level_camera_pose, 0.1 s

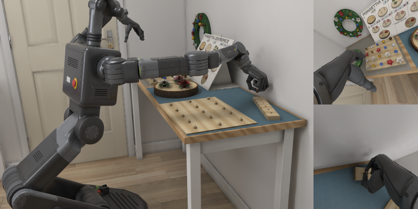R 459 454 1538, 0 100 0, 86 0 -51, 1, tips 18 34 106, 19 56 108, 7 44 66, -10 41 59, -21 41 54. L -149 237 2070, 0 100 0, -85 0 -52, 96, tips 15 12 123, 21 -106 124, 4 -106 125, -13 -107 122, -28 -104 102. Base. Camera 501, -2 30 95, 100 5 0
R615614635500600500586500449001t500500500i500500500m500500500r500500500l500500500 L463559767500600500415500448096t500500500i500500500m500500500r500500500l500500500 B500500500

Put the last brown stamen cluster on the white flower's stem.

R611611636500600500588500452000t501503498i501496498
